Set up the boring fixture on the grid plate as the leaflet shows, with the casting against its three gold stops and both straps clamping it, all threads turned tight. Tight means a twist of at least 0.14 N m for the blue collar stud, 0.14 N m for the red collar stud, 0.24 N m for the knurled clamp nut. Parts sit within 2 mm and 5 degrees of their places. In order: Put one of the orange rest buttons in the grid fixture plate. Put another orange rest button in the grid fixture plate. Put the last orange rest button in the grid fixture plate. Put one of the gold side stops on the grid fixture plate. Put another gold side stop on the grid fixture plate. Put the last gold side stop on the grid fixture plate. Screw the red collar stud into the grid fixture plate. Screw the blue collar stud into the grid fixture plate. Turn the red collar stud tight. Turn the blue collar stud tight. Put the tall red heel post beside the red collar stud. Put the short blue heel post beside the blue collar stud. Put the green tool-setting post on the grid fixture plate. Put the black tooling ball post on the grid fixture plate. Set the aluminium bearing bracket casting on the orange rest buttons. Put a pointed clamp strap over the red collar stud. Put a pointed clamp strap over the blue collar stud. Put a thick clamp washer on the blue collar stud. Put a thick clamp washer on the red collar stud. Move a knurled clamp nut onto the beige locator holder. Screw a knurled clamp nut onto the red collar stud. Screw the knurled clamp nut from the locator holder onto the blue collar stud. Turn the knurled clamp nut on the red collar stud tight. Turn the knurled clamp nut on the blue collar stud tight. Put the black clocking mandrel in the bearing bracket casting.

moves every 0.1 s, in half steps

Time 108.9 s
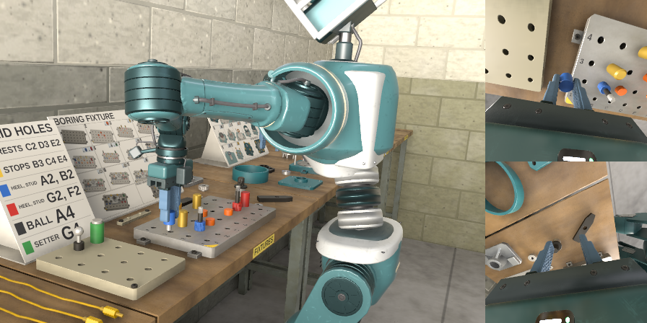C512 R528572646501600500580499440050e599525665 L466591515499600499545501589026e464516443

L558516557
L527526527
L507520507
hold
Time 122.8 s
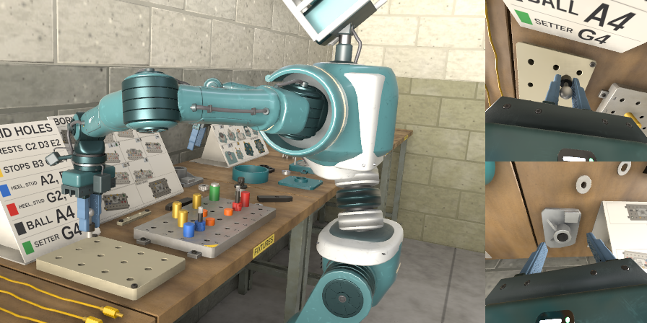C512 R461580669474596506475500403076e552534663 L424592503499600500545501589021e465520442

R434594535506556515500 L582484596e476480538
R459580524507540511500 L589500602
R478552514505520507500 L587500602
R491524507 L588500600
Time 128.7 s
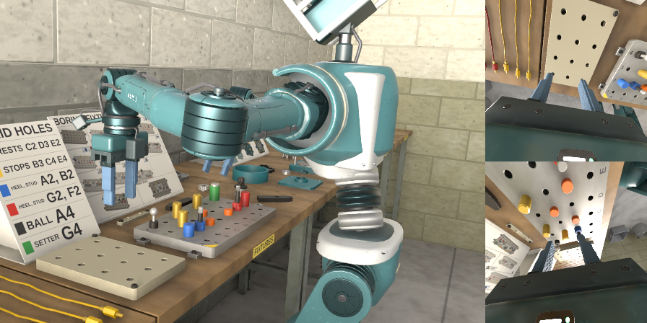C512 R486578561476587458587500450046e532544650 L444571478499600500545500589050e490525419

R501554494498490500500
R500524500500496502500
hold
R500500500500500500500
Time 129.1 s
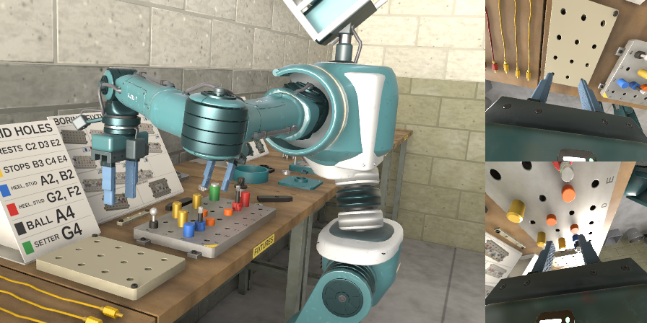C512 R486585560478587456589500455046e533548649 L444571478499600500545500589050e490525419

R500500502
hold
hold
hold
R497488510500504500500
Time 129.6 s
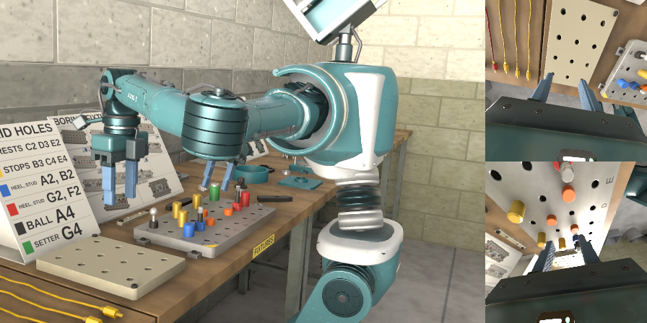C512 R486585560478587456589500455046e533548649 L444571478499600500545500589050e490525419

R491480525500512500530
R477484562500524500500
R465494597500534500500
R456500622500542500500
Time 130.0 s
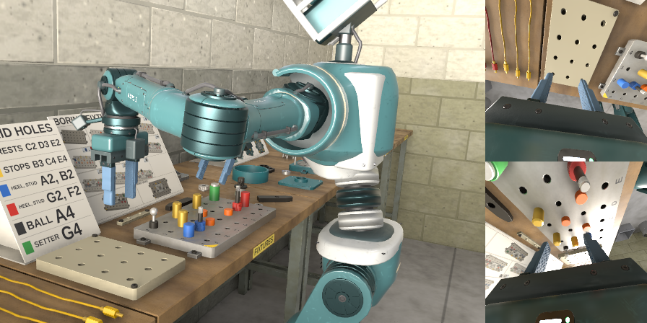C512 R482582572471587460581500442069e540546655 L444571478499600500545500589050e490525419

R454502630500546500500
R451500635500548500500
R451500635500548500500
R453500636500546500500
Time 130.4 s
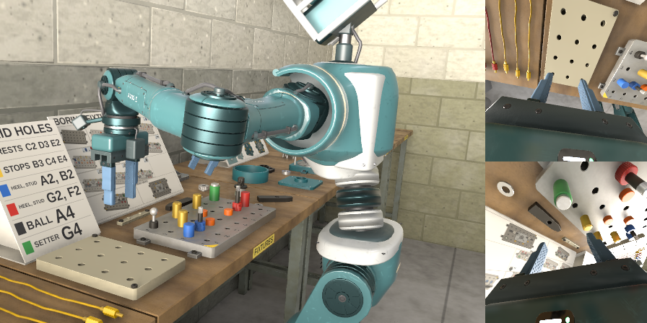C512 R472582599460587471557500418076e553543661 L444571478499600500545500589050e490525419

R453500636502546500500
R455500636502546500500e523484511
R455500636500546500500e513484507
R455500636500548500500
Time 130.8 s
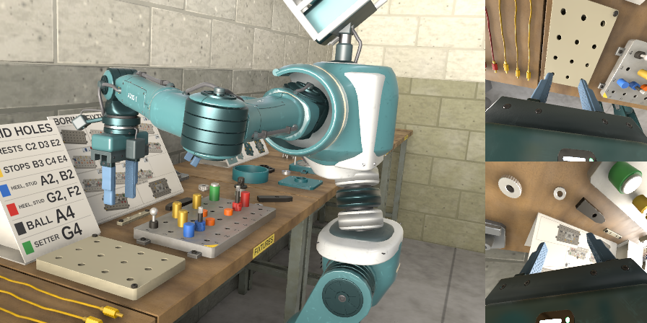C512 R463582628453587486528500404076e558541664 L444571478499600500545500589050e490525419

R455500636500548500500
R455500634502546500500
R455500636502546500500
R455504636502548500500
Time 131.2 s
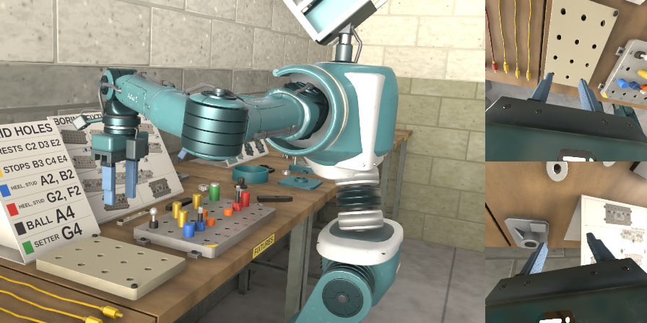C512 R454582656451587503494500400076e555540663 L444571478499600500545500589050e490525419

R454512630502548502500
R450536609502544502500
R449558583502540500500
R459558548502528500500
